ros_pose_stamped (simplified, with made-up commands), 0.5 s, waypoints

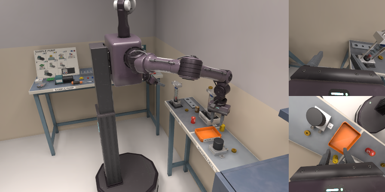R 480 -399 110, 0 0 -100, -56 83 1, 42. L 376 204 126, 87 2 -50, 2 -100 0, 92. Base. Camera -212 -1219 805, 27 85 -46, 95 -31 -2
right_pose: {position: {x: 0.4801, y: -0.3993, z: 0.1102}, orientation: {x: 0.294, y: -0.956, z: -0.002, w: 0.002}}
right_gripper: {position: 0.0417}
left_pose: {position: {x: 0.3763, y: 0.2036, z: 0.1257}, orientation: {x: -0.866, y: -0.011, z: -0.499, w: 0.006}}
left_gripper: {position: 0.0915}
base: {forward: 0.0000, left: 0.0000, turn_left: 0.000}

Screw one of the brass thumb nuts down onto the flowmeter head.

right_pose: {position: {x: 0.5057, y: -0.5400, z: 0.0630}, orientation: {x: 0.115, y: -0.993, z: 0.000, w: 0.000}}
left_pose: {position: {x: 0.3764, y: 0.2037, z: 0.1256}, orientation: {x: -0.866, y: -0.011, z: -0.500, w: 0.006}}
